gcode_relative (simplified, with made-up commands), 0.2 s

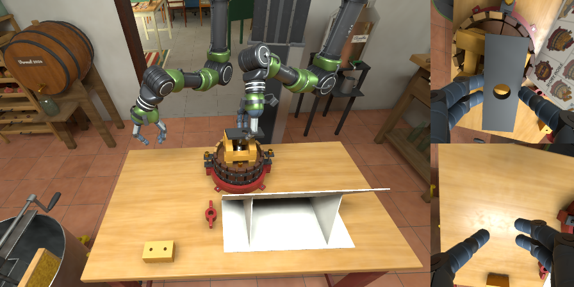R 441 -400 201, 0 0 -100, -51 86 0, 32, tips 0 -25 146, 12 24 146, -12 24 147. L 384 -65 251, 2 -15 -99, 90 43 -5, 40, tips 0 28 145, 12 -29 146, -12 -29 146. Base. Camera 959 -18 730, -70 -19 -68, -23 97 -3

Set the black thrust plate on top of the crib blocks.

T1 G91 G1 X-0.1 Y-0.3 Z-0.1 A0.0 B0.0 C0.0 S31.2
T2 G91 G1 X-11.9 Y-12.9 Z-3.0 A4.6 B0.3 C-5.2 S25.0
